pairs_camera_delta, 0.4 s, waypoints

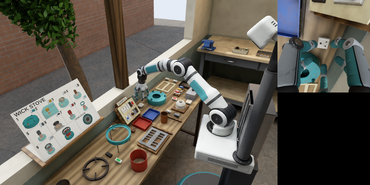R 18 36 1663, -4 80 60, -27 -59 76, 60, tips 0 -38 147, 36 -12 147, 22 31 147, -22 31 147, -36 -12 147. Base. Camera 1056, -5 -84 -54

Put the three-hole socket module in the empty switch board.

position x=+3 y=+54 z=+52 rotation rx=+0.8 ry=-4.9 rz=-2.0 grip=+1 thumb thumb_x=+0 thumb_y=+0 thumb_z=+0 index index_x=+0 index_y=+0 index_z=+0 middle middle_x=+0 middle_y=+0 middle_z=+0 ring ring_x=+0 ring_y=+0 ring_z=+0 little little_x=+0 little_y=+0 little_z=+0
